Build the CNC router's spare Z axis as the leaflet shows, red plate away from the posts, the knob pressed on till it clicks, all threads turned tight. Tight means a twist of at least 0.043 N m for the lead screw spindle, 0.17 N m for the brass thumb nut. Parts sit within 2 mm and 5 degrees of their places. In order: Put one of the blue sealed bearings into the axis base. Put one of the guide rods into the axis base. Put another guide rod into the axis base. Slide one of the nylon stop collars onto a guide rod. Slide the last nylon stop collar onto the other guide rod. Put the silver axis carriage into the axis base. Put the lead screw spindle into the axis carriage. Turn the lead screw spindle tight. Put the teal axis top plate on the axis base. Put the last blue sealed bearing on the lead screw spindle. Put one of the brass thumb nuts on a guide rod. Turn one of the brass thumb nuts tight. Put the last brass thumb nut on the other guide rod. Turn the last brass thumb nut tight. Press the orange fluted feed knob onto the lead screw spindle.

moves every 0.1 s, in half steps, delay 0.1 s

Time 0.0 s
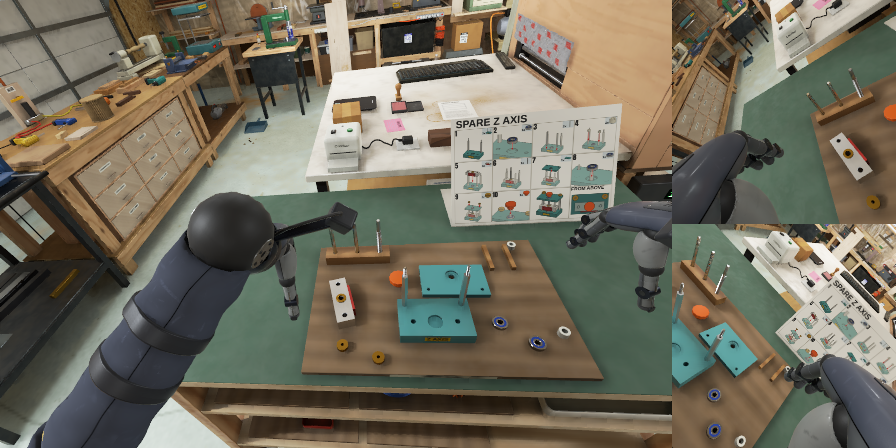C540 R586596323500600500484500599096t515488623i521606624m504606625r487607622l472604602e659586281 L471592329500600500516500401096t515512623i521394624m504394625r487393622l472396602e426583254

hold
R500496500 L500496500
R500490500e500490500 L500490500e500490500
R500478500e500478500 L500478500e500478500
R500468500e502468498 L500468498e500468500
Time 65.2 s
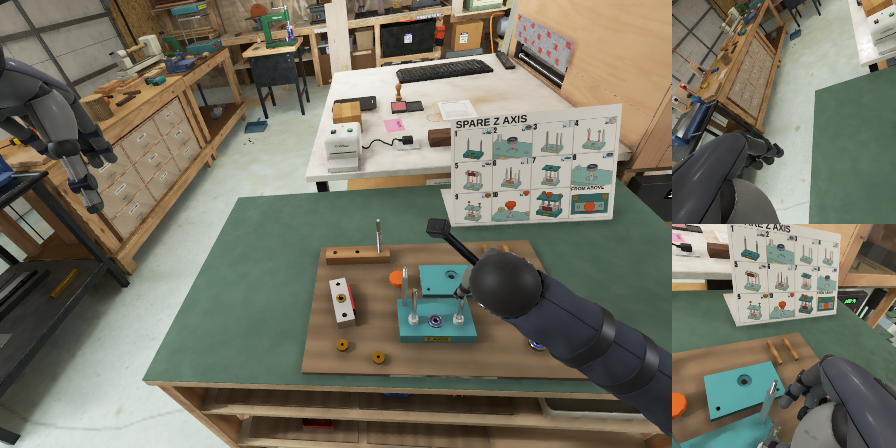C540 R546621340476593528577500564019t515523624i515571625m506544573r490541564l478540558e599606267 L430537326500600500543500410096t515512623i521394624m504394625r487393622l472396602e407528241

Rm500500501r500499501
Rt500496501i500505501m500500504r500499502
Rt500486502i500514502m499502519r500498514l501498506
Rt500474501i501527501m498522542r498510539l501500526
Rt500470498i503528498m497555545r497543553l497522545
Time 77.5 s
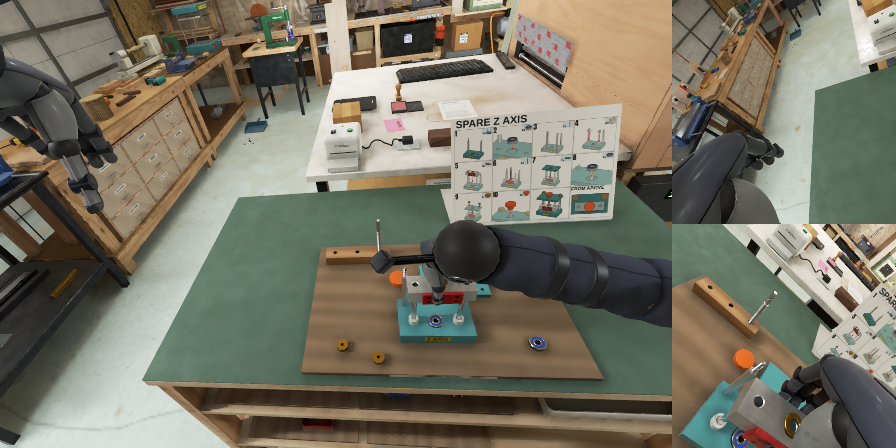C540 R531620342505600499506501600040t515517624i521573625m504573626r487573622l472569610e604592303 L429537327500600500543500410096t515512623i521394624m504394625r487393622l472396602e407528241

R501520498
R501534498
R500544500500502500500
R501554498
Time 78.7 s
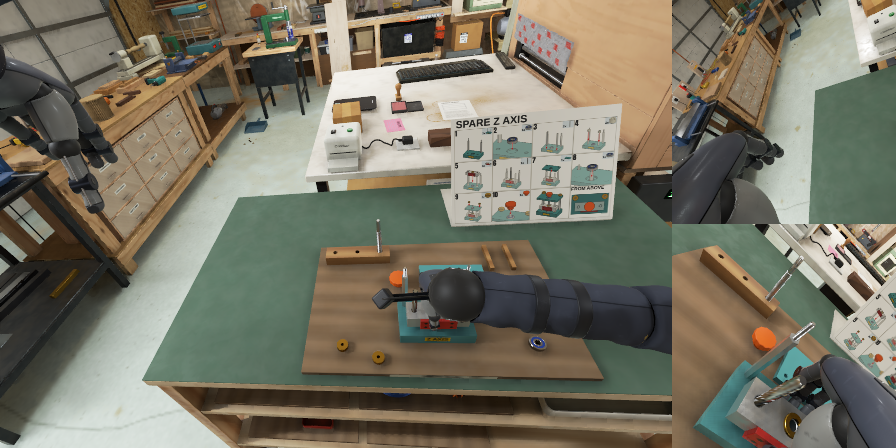C540 R531641342505600499508501600040t515517624i521573625m504573626r487573622l472569610e606595297 L429537327500600500543500410096t515512623i521394624m504394625r487393622l472396602e407528241

hold
R501498498t500514498i500493499m500496499r500498499
R501496498t500501500i500500501m500499500r500500501
R501490498t500499500i500502500m500502500r500502500l500502500
R501480498t500497500i500502500m500503500r500503500l500503500
R500466500t500497499i500503499m500504499r500504499l500505500
R500454500t500493500i500507500m500507500r500508500l500512500
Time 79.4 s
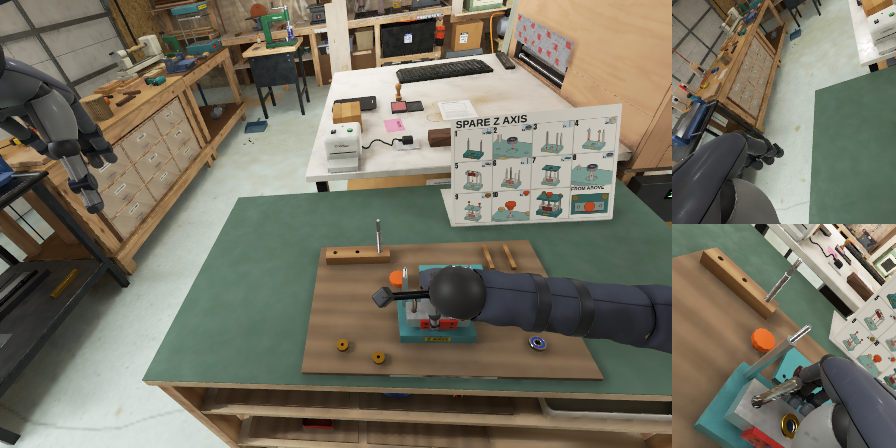C540 R531638341505600499508501600046t515515625i521576626m504576626r487576622l472571610e606594298 L429537326500600500543500410096t515512623i521394624m504394625r487393622l472396602e407527241

R500444500t500496500m500506500r500507500l501511500
R500440500m500504500l501509499
R500448500t500501500l500504499e495490520
R500460500
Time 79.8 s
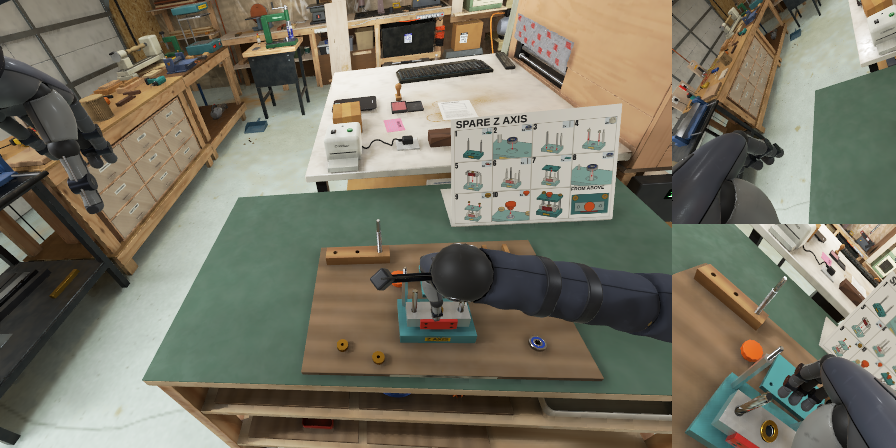C540 R531626341505600499508501600057t515510624i521582626m504582626r487583622l473583609e605593301 L429537326500600500543500410096t515512623i521394624m504394625r487393622l472396602e407528241

R500478500
hold
hold
hold
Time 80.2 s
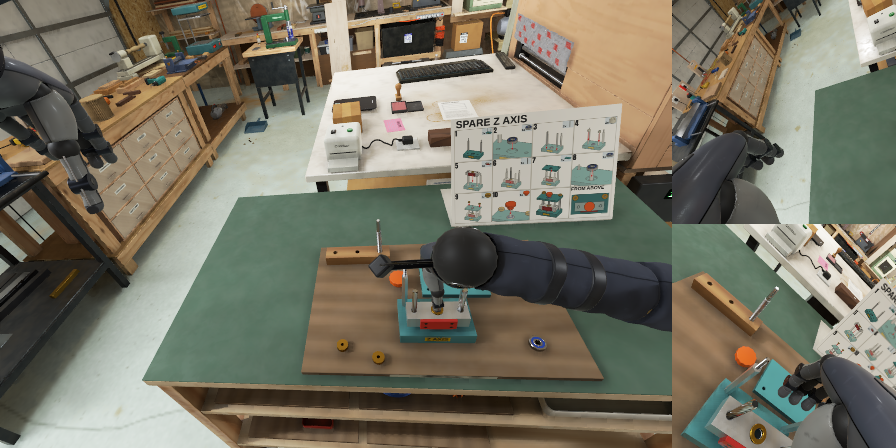C540 R531622341505600499508501600056t515511624i521582626m504582625r487583622l472584609e604592302 L429537326500600500543500410096t515512623i521394624m504394625r487393622l472396602e407528241

Rt500499500i500501500
Rt500494501i501507501m500504501r500494498l500499501
Rt500486501i502513501m501512501r501476489l502484499
Rt500481499i502519499m502519500r502459465l506460484
Rt500483498i502516498m502519499r503466451l507456462
Rr502484458l504475456
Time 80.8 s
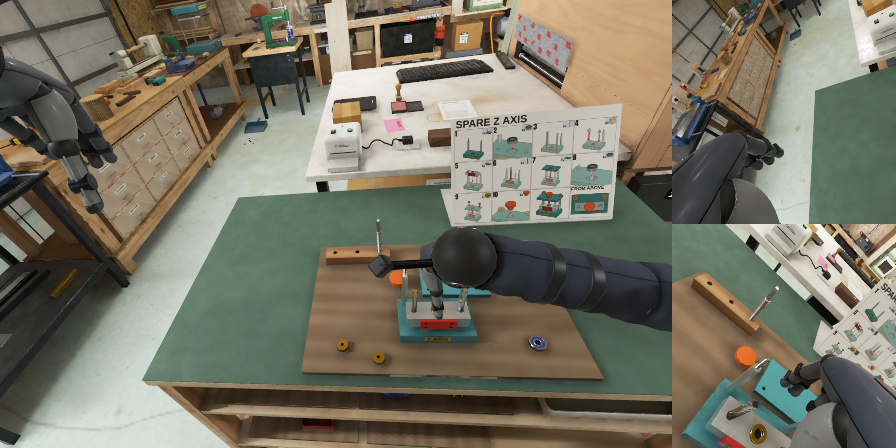C540 R531622341505600499508501600094t515492624i523602625m506601626r489542588l478545593e604592302 L429537326500600500543500410096t515512623i521394624m504394625r487393622l472396602e407528241

Rl501494468
Rr500500494l500500488
Rr500500498l501500498
Rl500500498e506490515
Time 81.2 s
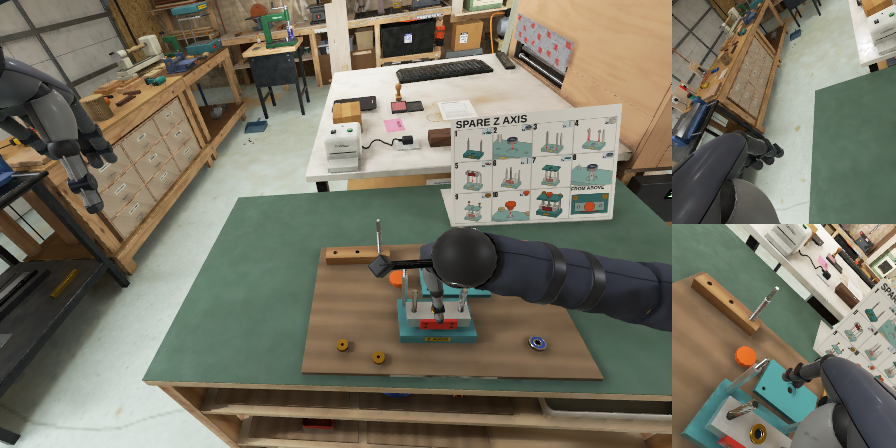C540 R531622341505600499508501600096t515488623i524604625m506606625r490540567l479538562e604592302 L429537326500600500543500410096t515512623i521394624m504394625r487393622l472396602e407528241

Rl500500498e512470538
Re516456552
Rl500501499e513450553
Re510450552
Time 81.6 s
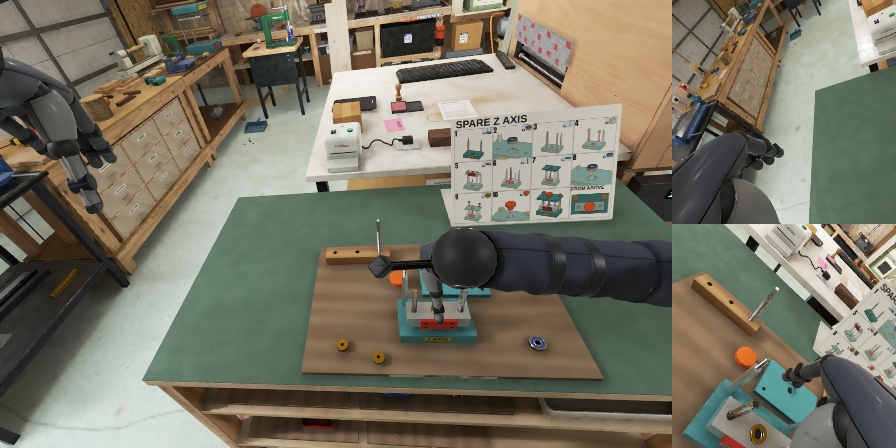C540 R531622341505600499508501600096t515488623i524604625m506606625r490540566l479538560e607584312 L429537327500600500543500410096t515512623i521394624m504394625r487393622l472396602e407528241

Re506448549
Re503446547
Re500446544
Re498454535
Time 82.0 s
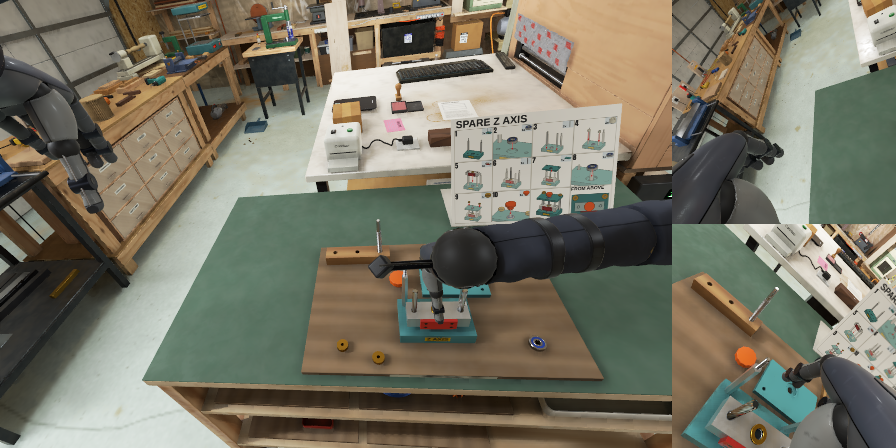C540 R531622341505600499508500600096t515488623i524604625m506606625r490540566l478539560e607573322 L429537326500600500543500410096t515512623i521394624m504394625r487393622l472396602e407528241

hold
hold
R502500501
hold
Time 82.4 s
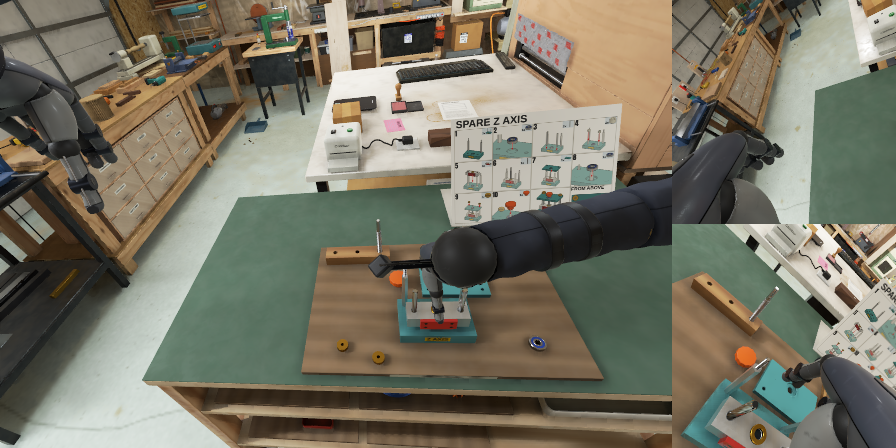C540 R531622341505600499508501600096t515488623i524604625m506606625r490540566l478539560e607570324 L429537326500600500543500410096t515512623i521394624m504394625r487393622l472396602e407527241

R500500500
hold
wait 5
R493488519500494500500t500512502i500494501m500494500
R486476540499488502500t500517502i500488501m500488500
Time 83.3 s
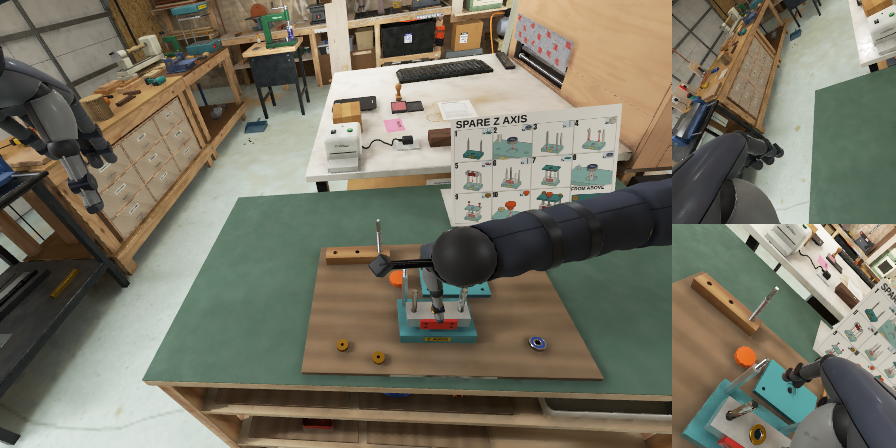C540 R531622342505600499507501600096t515488623i524604625m506606625r490540566l478539560e607569325 L429537326500600500543500410096t515512623i521394624m504394625r487393622l472396602e407527241

R479468562499482502500t500515501i500490500m500488500
R473466579499476502500t500511500m500488500e499464523
R467468596501472504500t500510500i500494499m500488500e495458526
R463474608501470504500t500513500i500490500m500488500
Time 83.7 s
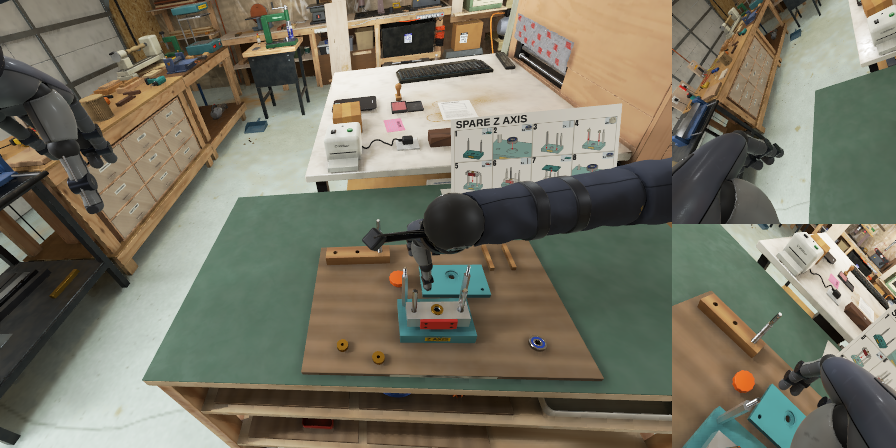C540 R525615356504600499492502600070t515507625i524592626m506591625r490540566l478539560e607562329 L429537326500600500543500410096t515512623i521394624m504394625r487393622l472396602e407528241

R463484614501468504500t500512500i500489500m500488500
R461494613501468504500t500509500i500489500m500488500
R462510612501468504500t500502500i500490500m500495500
R464526606501468504500t500502500i500495500m500495500e449490514
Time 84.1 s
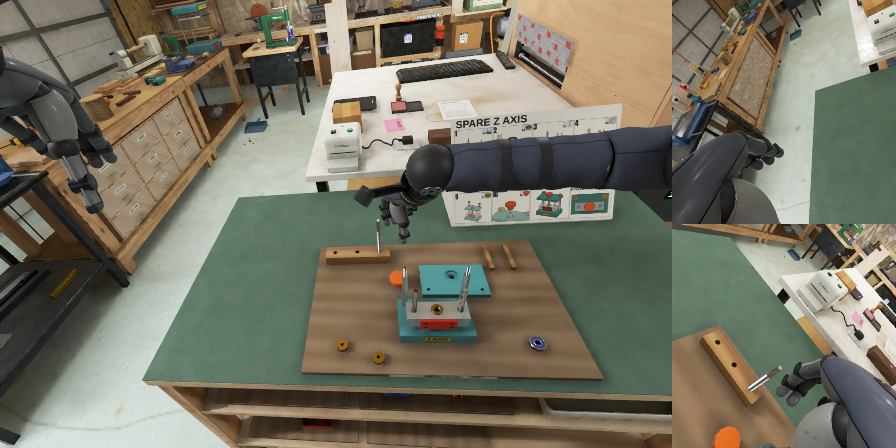C540 R517613381502600499469502595042t515520625i523578626m506575626r490540566l478539560e600558333 L430537326500600500543500410096t515512623i521394624m504394625r487393622l472396602e407528241

R473546579503472503500m500498499
R482560551503478503500t501510498i500496499m500493498r500500499l501500499
R492558523501486503500t501504499m500498499r500499500l501500500
R497542508t500499500i500499500m500501501
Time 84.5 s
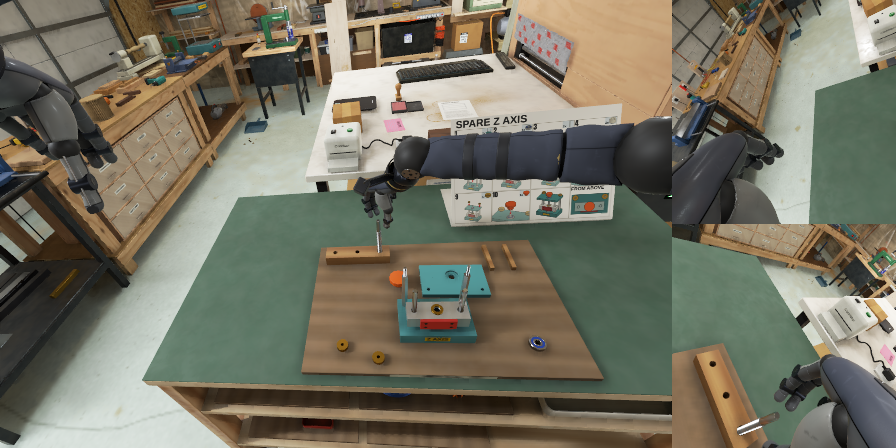C540 R512623396500600499452501588031t515525624i523572625m506570624r490540565l479539559e591559333 L429537327500600500543500410096t515512623i521394624m504394625r487393622l472396602e407528241

R500522500r500500501
hold
R500502500
hold
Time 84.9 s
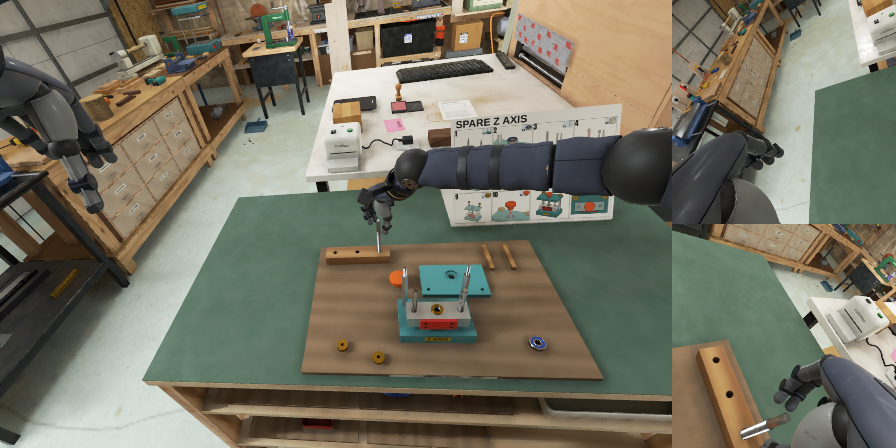C540 R512627397500600500451500587036t515522624i524572626m506572625r490540566l479539560e590561333 L430537326500600500543500410096t515512623i521394624m504394625r487393622l472396602e407528241

R500502500t500505500i500495500m500495500
R498514499t500506500
R498528499i500494500m500494500
R499534497t500505500i500494500m500494500
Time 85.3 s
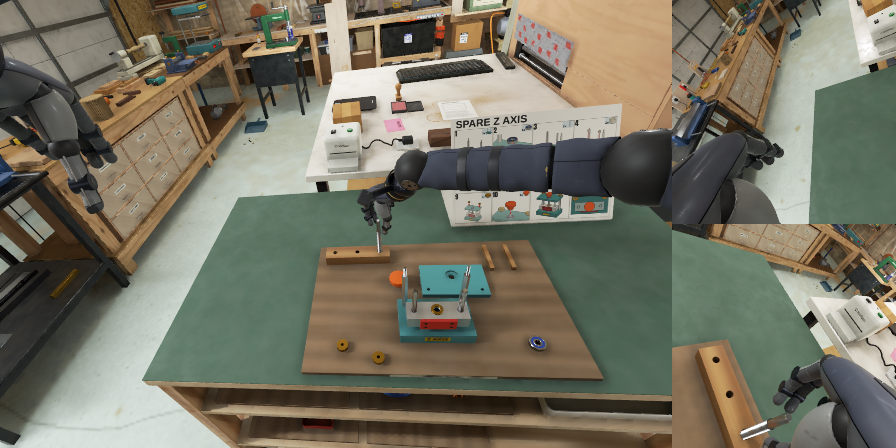C540 R511629397500600500451500587027t515526624i524568626m506568626r490540566l479539560e589562332 L430537326500600500543500410096t515512623i521394624m504394625r487393622l472396602e407528241

R501532498t500504500i500494500m500495500
R500526500502498501500t500504500i500494500m500494500
R500518500t500504500i500494500m500494500
Rt500504500i500494500m500494500
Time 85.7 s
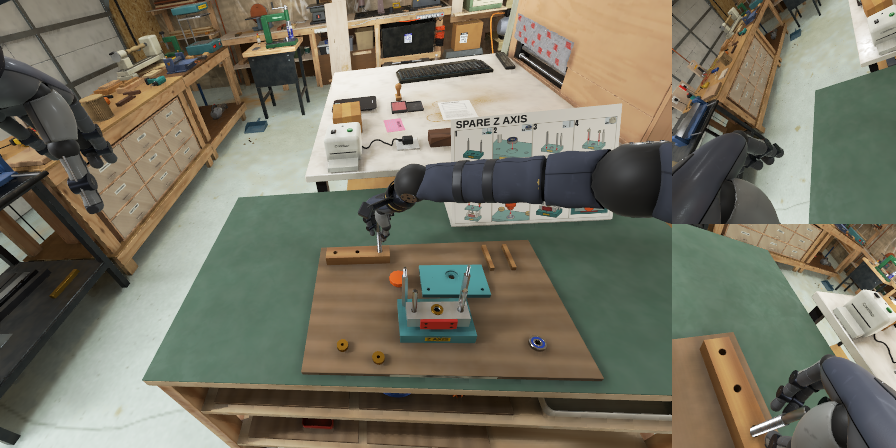C540 R511636397500600500450500586015t515531624i524561626m506561626r490540566l479539560e587564331 L429537327500600500543500410096t515512623i521394624m504394625r487393622l472396602e407528241

R500502500t500504500i500494500m500494500
R500500500t500505500i500494500m500494500
Rt500505500i500494500m500494500
Rt500503499i500498499m500498499
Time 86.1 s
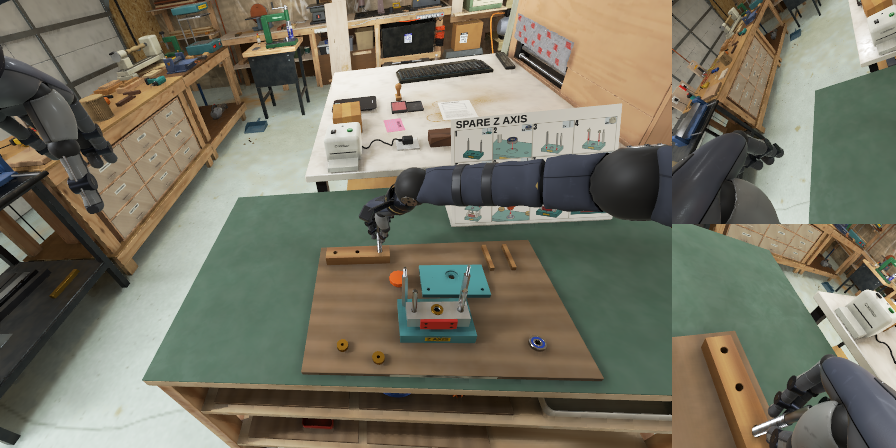C540 R511636397500600500450500586005t515534625i524554626m506555626r490540566l479539560e587565331 L429537326500600500543500410096t515512623i521394624m504394625r487393622l472396602e407528241

Rt500508497i499497498m500497497r500500498l500500498
Rt501509496i499497497m500496496r500500497
Rt501509497i500500498m500497498r500500497l500500497
Rt501506498m500498499r500500497
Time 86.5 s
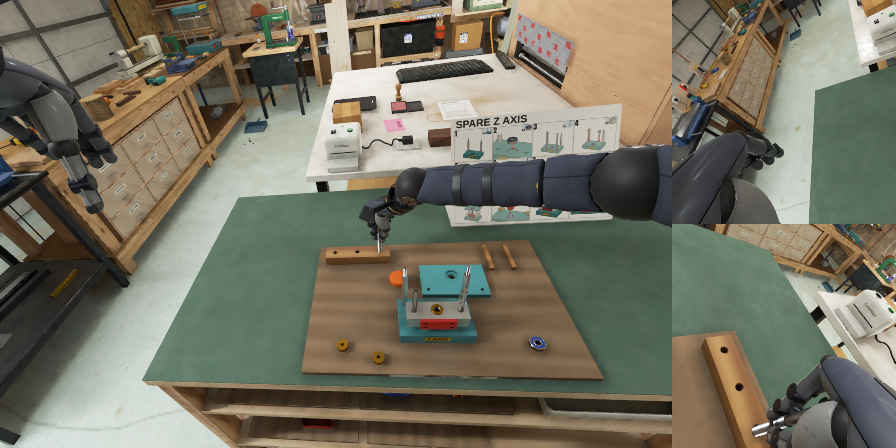C540 R511636397500600500450500587003t515535624i524552626m506555625r490540564l479540558e587565331 L429537327500600500543500410096t515512623i521394624m504394625r487393622l472396602e407528241

Ri499499499m500497499r500500497l500500498
Rr500500497l500500498
Rl500501498
R500496500
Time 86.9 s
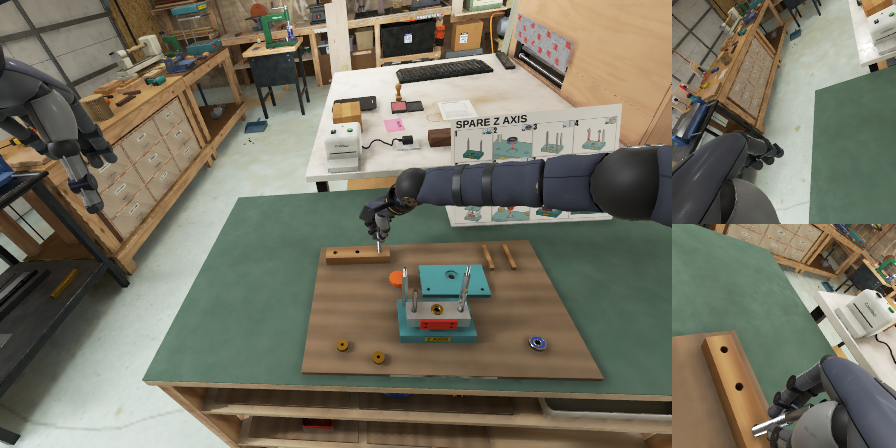C540 R511637397500600500450500587004t516536624i524554625m506556626r490540561l479540555e587565331 L429537326500600500543500410096t515512623i521394624m504394625r487393622l472396602e407528241

R500488500i499497499r500501498l500501498
R500474500
R501460496
R503448491r499501499e523476512
